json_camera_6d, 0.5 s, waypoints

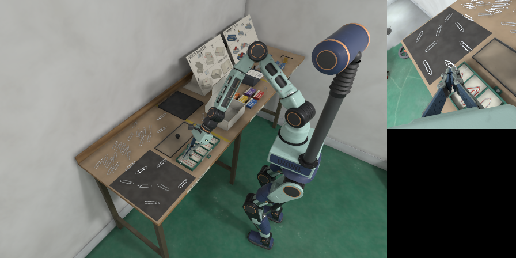R -37 143 1442, -54 77 36, -45 -62 65, 0. Base. Camera 1186, -2 -71 -70
{"arm": {"position": [-0.037, 0.143, 1.442], "rotation": [-0.718, -0.188, -0.670, -0.446, -0.616, 0.650], "gripper": 0.000}, "base": [0.000, 0.000, 0.000]}

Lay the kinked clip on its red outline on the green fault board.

{"arm": {"position": [0.018, 0.093, 1.489], "rotation": [-0.797, -0.491, -0.352, 0.109, -0.690, 0.716], "gripper": 0.000}, "base": [0.000, 0.000, 0.000]}
